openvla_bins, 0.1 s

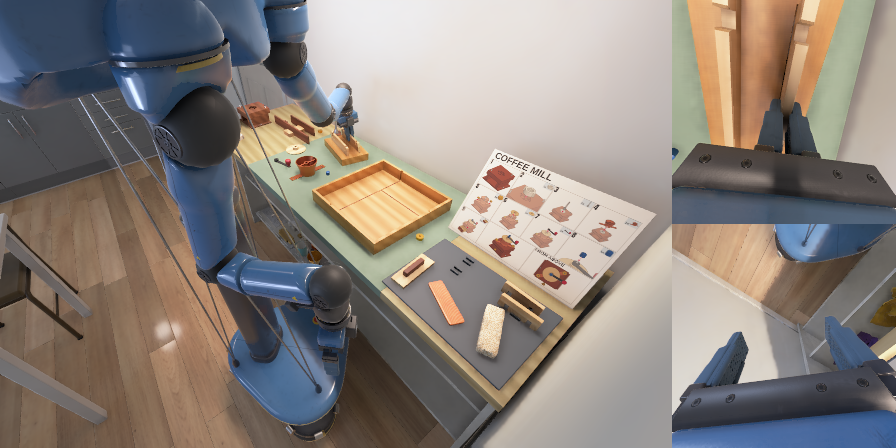R 0 275 672, 4 74 67, 15 -66 73, 94. L 70 -431 1494, 17 72 67, 91 -37 17, 10. Base. Camera 753, -4 -74 -67

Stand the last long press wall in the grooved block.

128 128 128 128 128 128 255 128 129 129 128 126 128 1 128 128 128
